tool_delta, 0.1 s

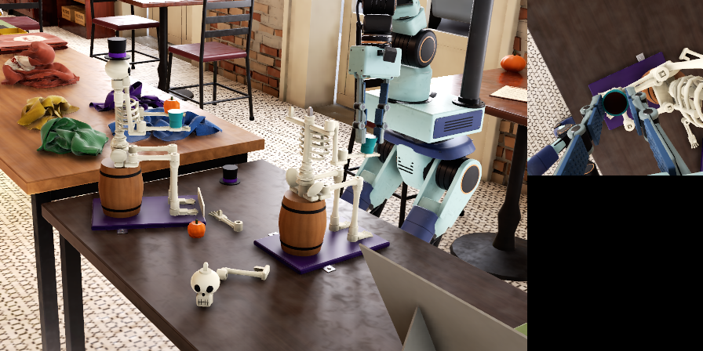R 248 468 1507, -1 97 -22, -89 -11 -44, 33. Base. Camera 741, 2 36 93, 100 -4 0

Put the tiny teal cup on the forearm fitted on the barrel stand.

R499500502500500500496 B500500500
